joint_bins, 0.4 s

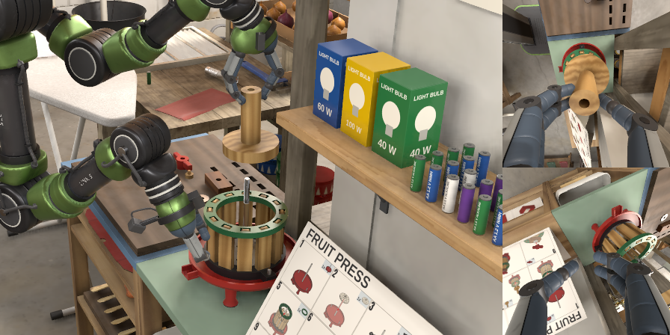R joints 58 -6 137 0 -100 -127, 330 -479 1031, 48 22 -85, 13 94 31, 22, tips 0 -20 145, 12 19 147, -12 19 146. L joints -53 56 75 -28 -100 -147, 520 -285 1217, 0 1 -100, 99 -13 0, 30, tips 0 23 144, 12 -24 146, -12 -25 146. Torso joints 681. Base. Camera -115 -1528 1773, 41 79 -46, 90 -44 3

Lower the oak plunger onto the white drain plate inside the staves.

128 128 128 128 128 128 44 128 128 128 128 128 128 128 128 128 127 118 126 132 141 129 31 128 128 128 128 128 128 128 128 128 128 128 128 128
